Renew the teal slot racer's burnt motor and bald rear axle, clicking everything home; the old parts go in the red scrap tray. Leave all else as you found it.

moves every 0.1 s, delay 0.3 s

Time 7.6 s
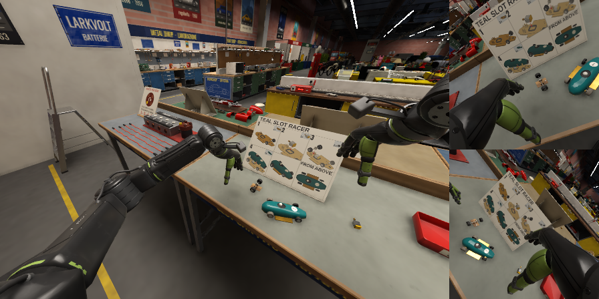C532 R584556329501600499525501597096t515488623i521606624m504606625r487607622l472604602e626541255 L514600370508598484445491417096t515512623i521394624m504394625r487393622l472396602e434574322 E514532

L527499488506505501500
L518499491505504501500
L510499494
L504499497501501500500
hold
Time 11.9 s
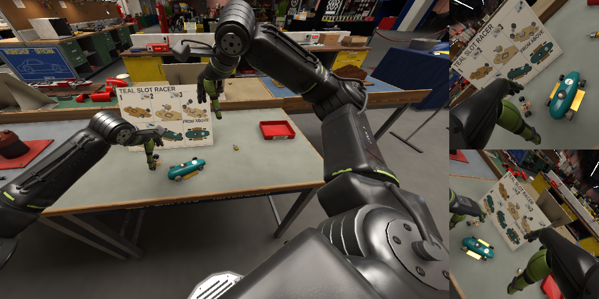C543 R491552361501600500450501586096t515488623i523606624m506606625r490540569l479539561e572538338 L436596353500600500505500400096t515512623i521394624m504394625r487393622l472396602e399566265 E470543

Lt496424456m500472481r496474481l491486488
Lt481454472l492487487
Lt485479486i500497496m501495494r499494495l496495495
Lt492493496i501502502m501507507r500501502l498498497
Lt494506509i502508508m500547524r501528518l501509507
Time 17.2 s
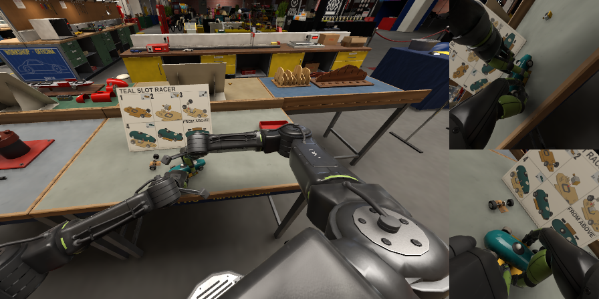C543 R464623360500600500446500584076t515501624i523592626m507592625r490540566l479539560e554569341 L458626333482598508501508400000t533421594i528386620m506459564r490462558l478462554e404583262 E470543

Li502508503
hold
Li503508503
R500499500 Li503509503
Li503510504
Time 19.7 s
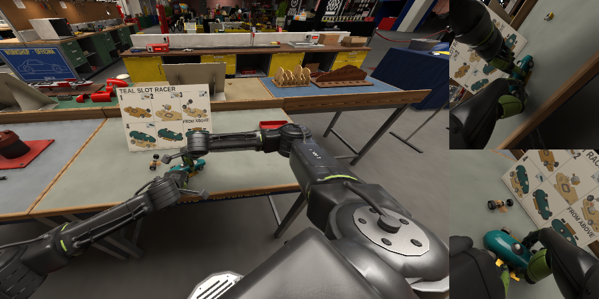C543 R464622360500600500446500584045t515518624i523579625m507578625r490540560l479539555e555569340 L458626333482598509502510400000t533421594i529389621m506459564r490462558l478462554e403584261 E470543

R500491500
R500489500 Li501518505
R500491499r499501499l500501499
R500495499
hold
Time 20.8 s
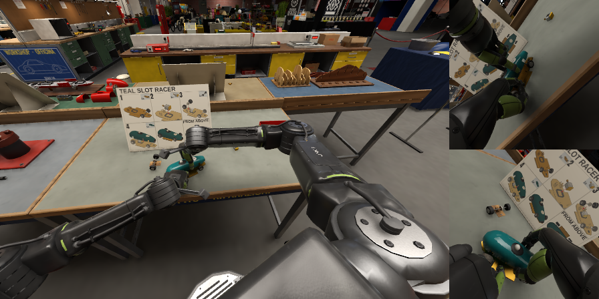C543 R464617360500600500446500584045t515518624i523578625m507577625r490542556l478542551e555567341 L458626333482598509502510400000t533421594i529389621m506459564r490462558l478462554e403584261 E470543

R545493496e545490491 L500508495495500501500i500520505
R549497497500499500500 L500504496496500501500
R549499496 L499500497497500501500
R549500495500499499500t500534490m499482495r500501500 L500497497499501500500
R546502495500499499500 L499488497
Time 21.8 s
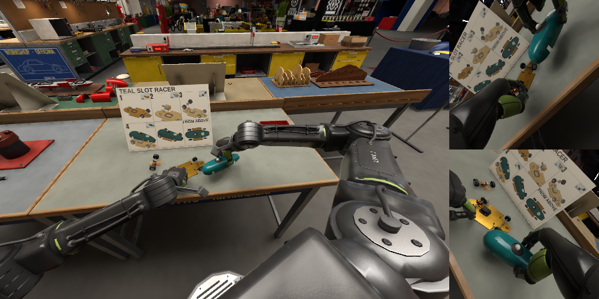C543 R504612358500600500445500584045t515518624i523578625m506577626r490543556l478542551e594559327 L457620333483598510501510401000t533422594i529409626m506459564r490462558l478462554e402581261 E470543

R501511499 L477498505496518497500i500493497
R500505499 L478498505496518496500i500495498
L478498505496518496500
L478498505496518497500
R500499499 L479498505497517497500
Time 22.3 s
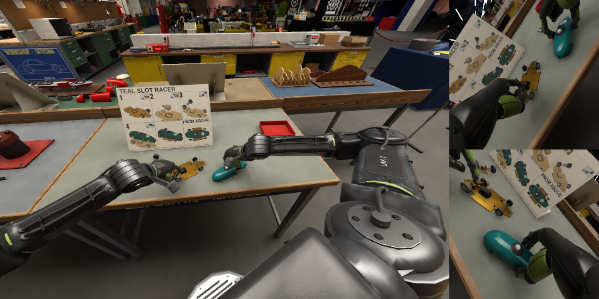C543 R511623357500600500445500584045t515518624i523578625m506577626r490543556l478542550e599560322 L448616336490599507472504404000t533422594i529392622m506459564r490462558l478462554e392573255 E470543

L480499505497516497500
L483499504497514497500
Rt501534489i499482496 L488498503498511498500
L492499501499507499500
L495499499499504499500
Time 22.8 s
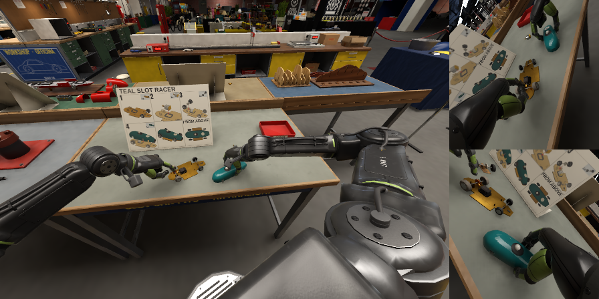C543 R511624357500600500445500584045t515518624i523578625m506577626r490543556l478542550e599560322 L436615339497600502443500418000t533422594i529390621m506459564r490462558l478462554e389570252 E470543

hold
L499499499
hold
hold
hold
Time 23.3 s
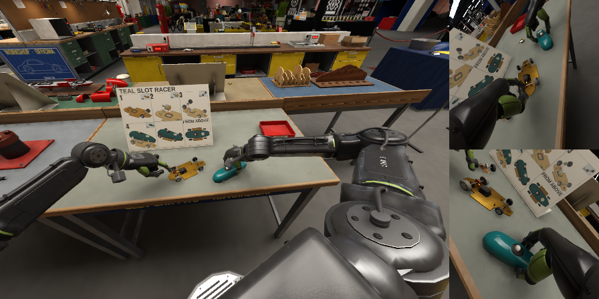C543 R511624357500600500445500584045t514517624i524577625m506577626r490543556l478542550e599560322 L432615340500600500434500425000t533422594i529390621m506459564r490462558l478462554e390570253 E470543

hold
hold
R499498498
Rt504534490i498483497m500482494
R499499498
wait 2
Rt503526493i499487498m500486496 L500506499
R500498499t501509499i500496500m500495499 L500513500501501500500
Rt500499500i500501500m500501500 L501515500
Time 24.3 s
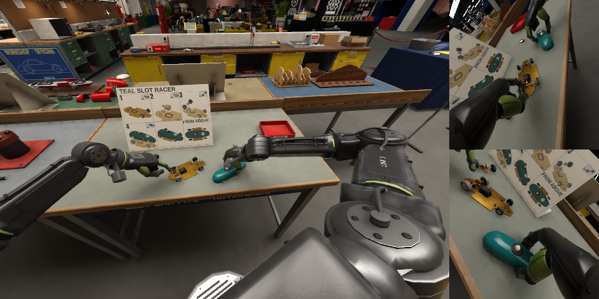C543 R511624357500600500445500584045t514517624i523578625m507577625r490543556l478542550e599560322 L432615340500600500434500425000t533422594i529390621m506459564r490462558l478462554e390570253 E470543

R499495499t499497500i500503500m500503500 L500512500
R498483498t500496500i500505500m500505500 L500509500
R495471498t500483499i500516499m500516499r500498503l500498503 L500507499
R486463497t501478500i500524499m500526499r500499503 L500506498500501501500
R476462496t501479499r500498507l501498506e479493517 L498506497499501502500
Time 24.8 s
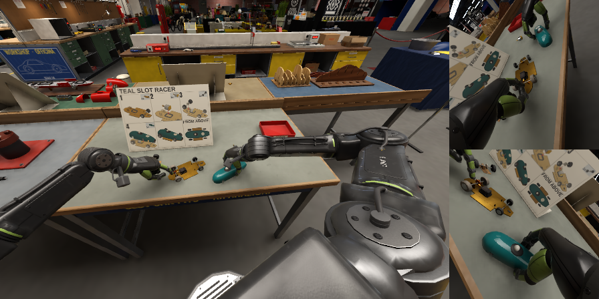C543 R511623357500600500445500584050t514515624i524580625m507579626r490543556l478542550e599560322 L433621341500600500433500426000t533422594i529390621m506459564r490462558l478462554e391573253 E470543

R464473495t501488498m499511500r500500504l501499503 L497507497499500502500
R454486495i500502499r500500504 L497508497499499502500
R450495494500501500500i500501500r500500502l500500502 L497511496498500502500
R450499495r500500502l500500503 L498513496497500503500i499503501
R450500495500501500500r500500502l500500502 Li498505502
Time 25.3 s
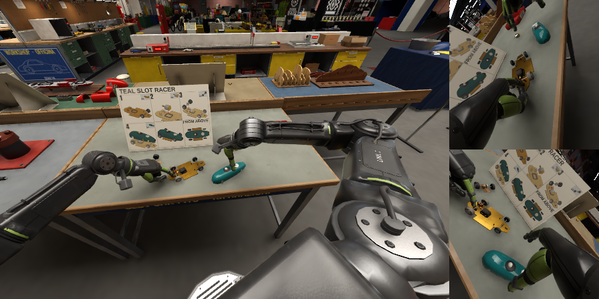C543 R500607356500600500445500584096t515489623i524605624m507606625r490541562l479539556e591558329 L432624341499600500433499426000t533422594i529389621m506459564r490462558l478462554e392574254 E470543

R450500495r500499501l500500502e448502515 L499512497
R451500495r500499501 Le502498504
R452500495500501500500l501500501 L500511497i498507503
R457503496 Li497508503
R464507496 Li497508503
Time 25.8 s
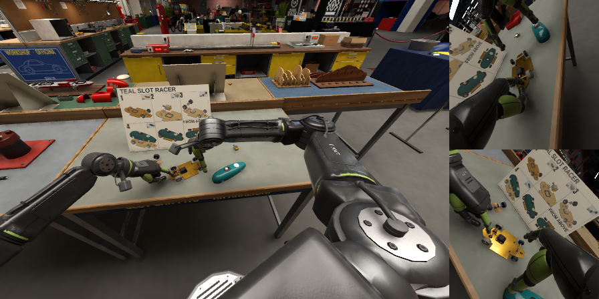C543 R473606354500600500446500584096t516487623i524606624m506606625r490541565l478539559e563561341 L432625341499600501433500426000t533422594i530385619m506459564r490462558l478462554e392575254 E470543

R474511497 Li496511504
R484513498 Li496512505
R493509500
R498503500 Li497513505
R500500500 Li497512505
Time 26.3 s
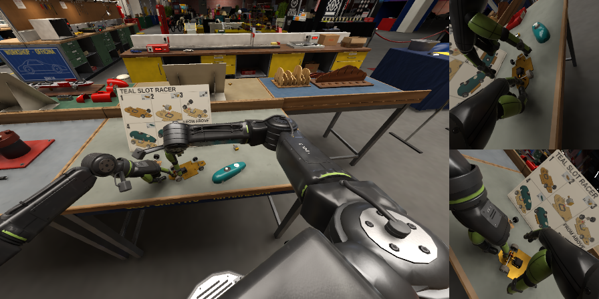C543 R452609351501600499447501585096t516487623i524606624m506606625r490540566l479539560e542564342 L432625341500600501433501426000t533422594i530385619m506459564r490462558l478462554e392574253 E470543

Li497513505
Li497514505
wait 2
Li496515505
R501500501
R501500502 Li496516505
hold
Li497516505
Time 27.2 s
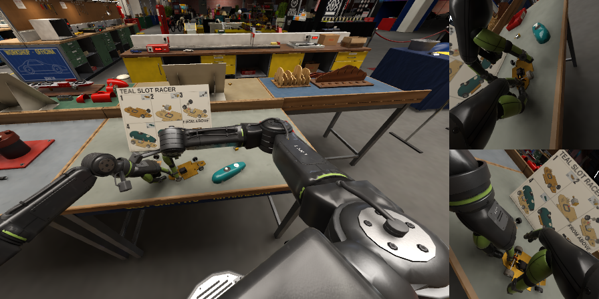C543 R449611351500600500447500585096t516487623i524606624m506606625r490540566l479539560e539565342 L432625341500600501433501426000t533422594i529387620m506459564r490462558l478462554e392574253 E470543

Li497517505
hold
Li496518505
Li496518505
Li496519505
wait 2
Ri499500500m500493500 Li497519505
Ri496500500m499467494
Ri493500499m499445473
Ri493500499m500451457 Li496520505
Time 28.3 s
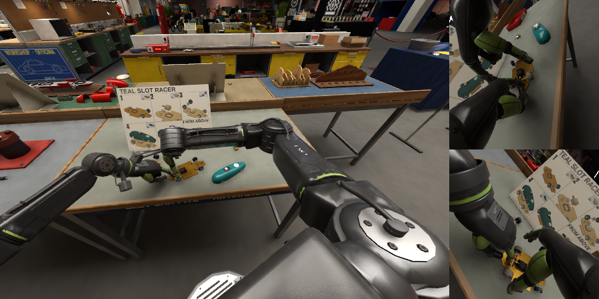C543 R450612352500600500447500585096t516487623i524606624m506606625r490540566l479539560e539565341 L432625341500600501433501426000t533422594i529389621m506459564r490462558l478462554e391574253 E470543

Rm501475462
Rm501493481
Rm501498493
Ri500504499m500499494 Li497520505
Li497521505
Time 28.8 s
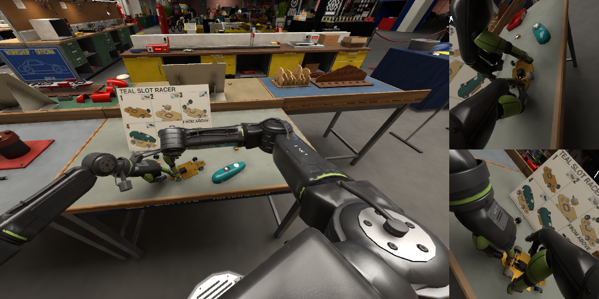C543 R450612352500600500447500585071t516487623i516602625m506545584r490540566l479539560e539565341 L432625341500600501433501426000t533422594i529389621m506459564r490462558l478462554e391574253 E470543

hold
hold
R501507500 Li496521505
R501514501
R500517501501501500500
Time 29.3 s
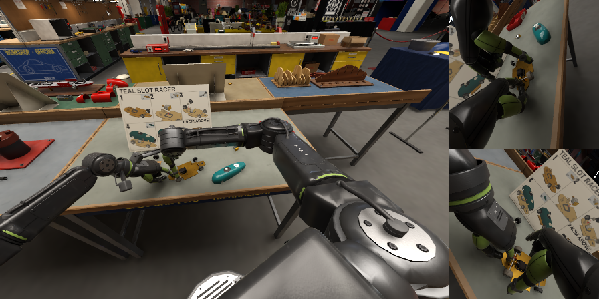C543 R450612352500600500447500585072t516487623i515606624m506543574r490540566l479539560e539565341 L432625341500600501433501426000t533422594i529389621m506459564r490462558l478462554e392574253 E470543

R500515501
R500513501 Li496521505
R500511501
R500509500 Li497522505
R500506499
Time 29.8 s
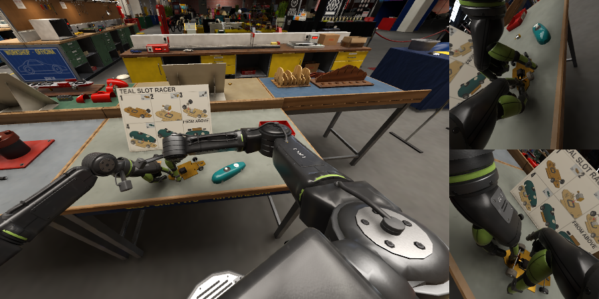C543 R450619352500600501448500585072t516487623i515606624m506543574r490540566l479539560e540569340 L432625341500600501433501426000t533422594i529389621m506459564r490462558l478462554e392574253 E470543

R500503499
hold
Li496522505
hold
hold
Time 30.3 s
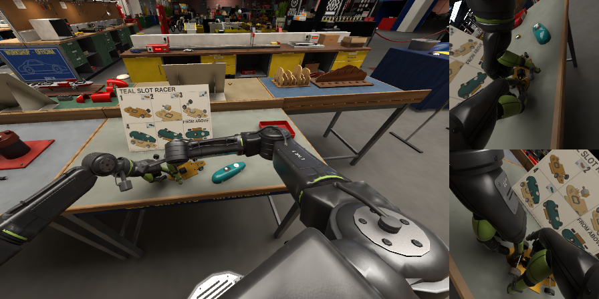C543 R450623352500600501448500585072t516487623i515606624m506543574r490540566l479539560e540571340 L432625341500600502433501426000t533422594i529390621m506459564r490462558l478462554e391574253 E470543

hold
R499499500
R498499499
Li496523505
hold
R500500500
hold
Rt500518502i500489502
Li497523505
Ri500486501
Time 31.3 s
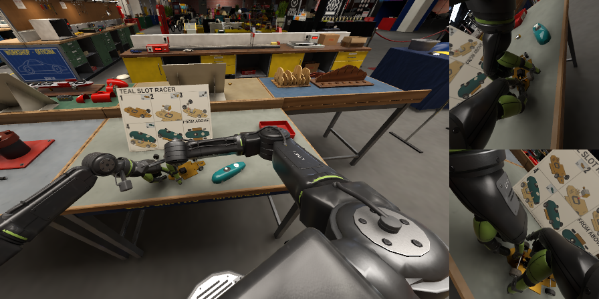C543 R450623352500600501448500585072t516487623i515606624m506543574r490540566l479539560e539571340 L433625341500600502433501426000t533422594i529390621m506459564r490462558l478462554e391574253 E470543

Rt500506501i500492501r500500499l500500499
Rt500518501i500481501m500500497r500500497l500500497
Rt501533499i501469500
R500498499t501536497i502467498m500500497r500500497l501500497
R500496499t502537496i503465497m500500497r500500497
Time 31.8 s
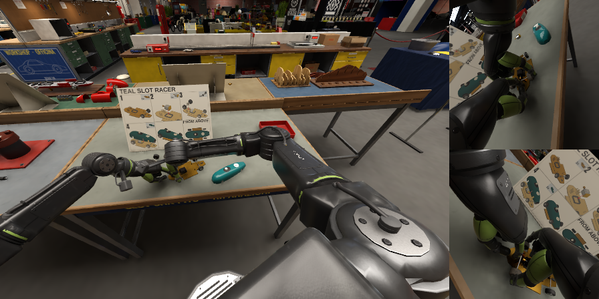C543 R450623352500600501448500585053t516500625i515593626m506543574r490540565l479539559e539571340 L432625341500600502433501426000t533422594i529390621m506459564r490462558l478462554e391574253 E470543

R500494500m500500497r500500497l501501498e500494502
R500493500i502465497m500500497r500500497l500500498
R500494499m500500497r500500497l500500498 Li496523506
R500494499
R500492500m500500497r500501498l500501498
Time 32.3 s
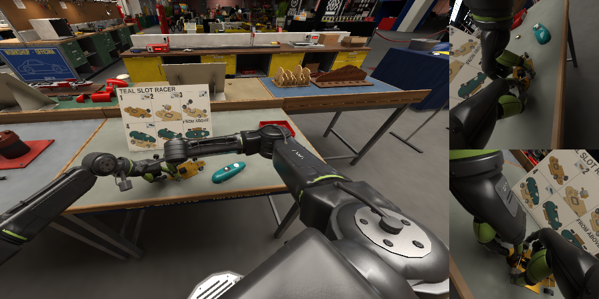C543 R450621352500600501448499585051t515502625i516592626m506543568r490540560l479540555e539570340 L433624341500600502433501426000t533422594i529390621m506459564r490462558l478462554e391574253 E470543

R499490500 Li496521505
R499491499 Li496523505
R499495499m500501498r499501499l500501499
Li497523504
hold
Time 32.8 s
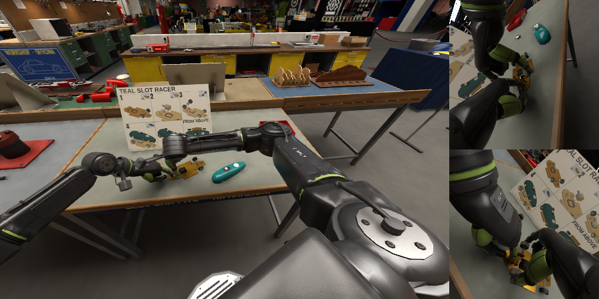C543 R450617352500600501448500585051t515502625i516592626m506543564r491541557l479541552e539567341 L433624341500600502433501426000t533422594i529391622m506459564r490462558l478462554e391574253 E470543

Rm500501500r500502499 Li497521504
R503492501
R507479503
R518474510500502500500
R531480518500506500500
R541489524500510500500e535492501 L496511495496500505500
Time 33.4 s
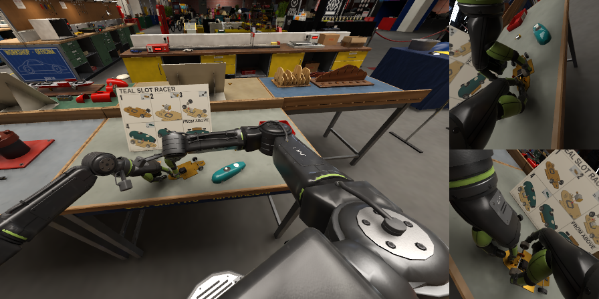C543 R451614353500600501448500585052t515502625i516592626m506545563r490543556l478542551e541565341 L433624341500600502433501426000t533422594i529391622m506459564r490462558l478462554e392574253 E470543

R544497526499512500500e536493499 L497506496497500503500
R545499527500513500500e536496497 L498501497498500502500i497521504
R545500525500513500500e534498495 L499497498499500501500
R545499525500513500500e531496494 L499491497500500501500i498516503
R545499525500513500500 L499483497i499511502
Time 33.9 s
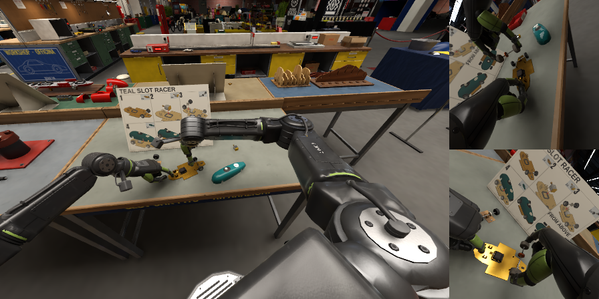C543 R467607363500600500460500591052t515502625i516592626m506545563r490543556l478542551e555562342 L433625341501600502433502426000t533422594i528392622m506459564r490462558l478462554e391574253 E470543

R545499525500512499500 L501478500498500502500i502490499
R545500525500512499500 L504480504496500504500i503481496
R545500526500513500500 L505487506495500504500i502483496
R545500526500513500500 L505493505495500504500i501490497
R545500525500513500500 L503497503497499503500
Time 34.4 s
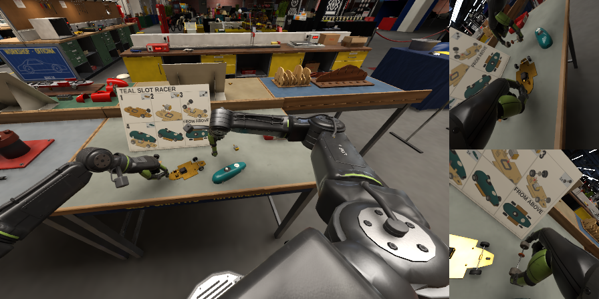C543 R492608377500600500483500598052t515502625i516592626m506545563r490543556l478542551e573560338 L433618341500600501433501426000t533422594i526408626m506459564r490462558l478462554e391571253 E470543

R544499525501513500500e517495492 L501498501
R544498525501513499500e514495493 L500499499499500500500
R545498526500513499500e511497494
R545500526500513500500e509497495 L500499499
R545500526501513500500
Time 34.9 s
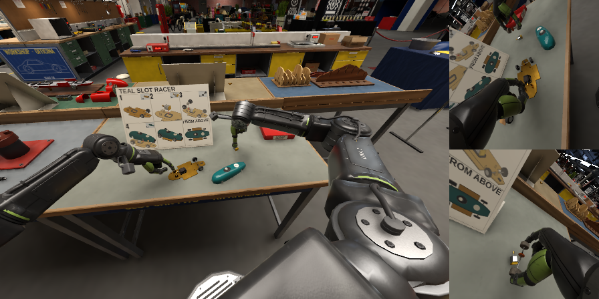C543 R517608391500600500507500600052t515502625i516592626m506545563r490543556l478542551e585559332 L435615343494600494433492426000t533422594i529390622m506459564r490462558l478462554e394567259 E470543

R544499525501513500500
R545499524500513500500
R545498525500513500500
R545499526501513499500
R542499524501512499500
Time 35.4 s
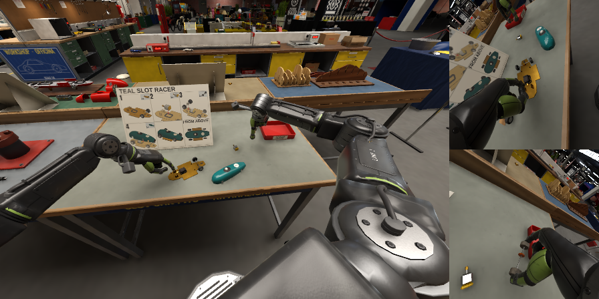C543 R541609406500600500531500595052t515502625i516592626m506545563r490543556l478542551e590558329 L435615343495600493433492426000t533422594i529390622m506459564r490462558l478462554e394567259 E470543

R538499521501511500500
R532498518501509500500e490499507
R525498513501507499500e491497506
R515498508501505499500
R507498503
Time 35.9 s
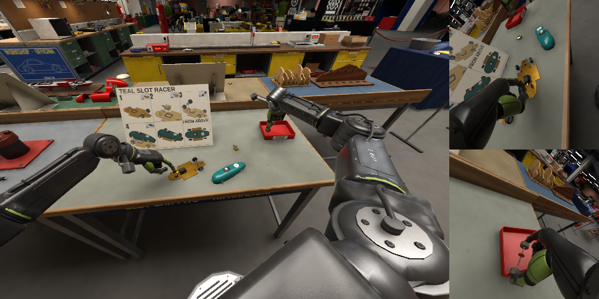C543 R567609421500600500554501584052t515502625i516592626m506545563r490543556l478542551e588558331 L435615343495600493433492426000t533422594i529390622m506459564r490462558l478462554e394567259 E470543

R502498500
hold
hold
hold
Rt503536496
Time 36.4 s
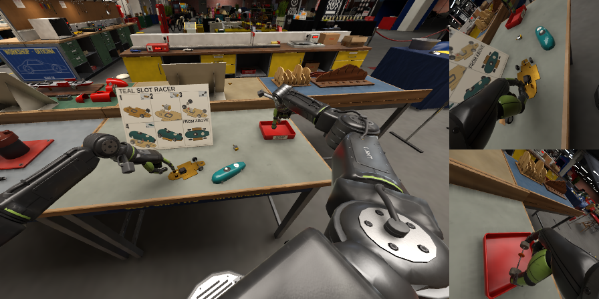C543 R573609425500600500559500581052t515502625i516592626m506545563r490543556l478542551e586557332 L435615343495600493433492426000t533422594i529390622m506459564r490462558l478462554e394567259 E470543

R499498498
hold
hold
R499498498
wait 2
R499501503500501501500
R498505508
R497512507 L500499499
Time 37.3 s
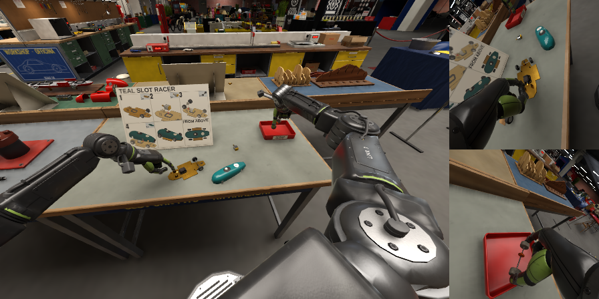C543 R573609425500600500559500581052t516502625i516592626m506545563r490543556l478542551e586557332 L435615343495600493433492426000t533422594i529390622m506459564r490462558l478462554e394567259 E470543

R498518502
R500519500
R500517500
R499512499
R499509498
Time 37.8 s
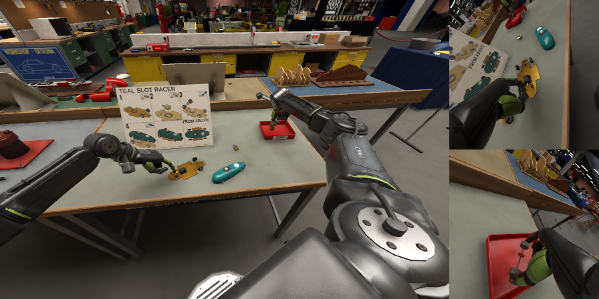C543 R572616428500600500559500581052t516502625i516592626m506545563r490543556l478542551e582560334 L435615343495600493433492426000t533422594i529390622m506459564r490462558l478462554e394567259 E470543

hold
R500500499
hold
hold
Rt501527499i501473499 L500505498500500501500
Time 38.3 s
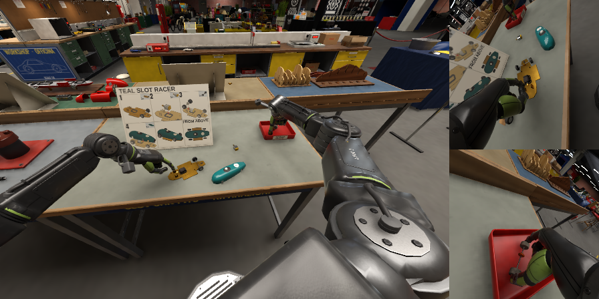C543 R572622428500600500559500581052t516502625i516592626m506545563r490543556l478542551e580562334 L435615343495600493433492426000t533422594i529390622m506459564r490462558l478462554e394567259 E470543

Rt500509501i500491501 L500511498
R499497498t500499500i500501500 L500513499
R499494498t500497500i500503500 L500510499
R498482497t500496500i500505500 L500508499
R494469494t499491499i500509499m500499505r500498504l500499501 L499506498
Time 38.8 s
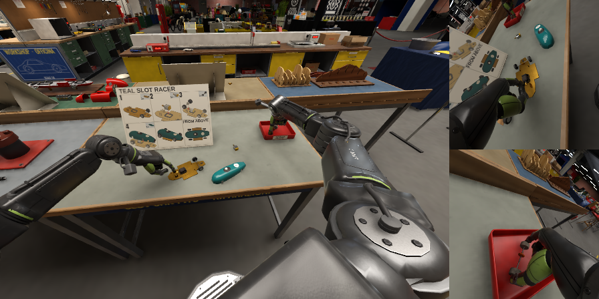C543 R572622428500600500559500581053t516501625i515593626m506545563r490543556l478542551e580562334 L435617343494600493433491426000t533422594i529390622m506459564r490462558l478462554e395568259 E470543

R484463488500498500500i500506499m500498507r500499503l500498505 L499506497500500501500
R473465481499495500500m500498508r500498507l500499504 L498507496499500502500
R464478476500491500500m500500506r500500504e511492495 L498507496499500502500
R457491473500488500500i500501500r500500504l500500502e510496494 L497510496498500503500
R455499471499486500500m500501502r500500502e506498497 L497514496497500503500
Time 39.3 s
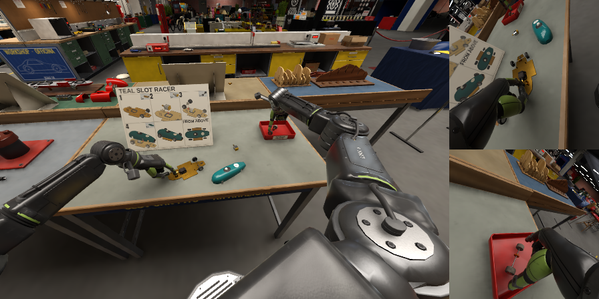C543 R568611426500600500558500581067t515491624i515602625m506544567r490542559l478540553e583559333 L435622343493600493433490426000t533422594i529390622m506459564r490462558l478462554e395570259 E470543

R454501471499485500500r500500502 L497516496497500504500i500503501
R454501472499486500500m500500501l501500502 L498517496i499505502
R454500472499486500500r500499501 L499516496
R454500472499485500500r500499501 L499516496495500505500i498507502
R455500473499486500500l500500501 L499515496i498508503
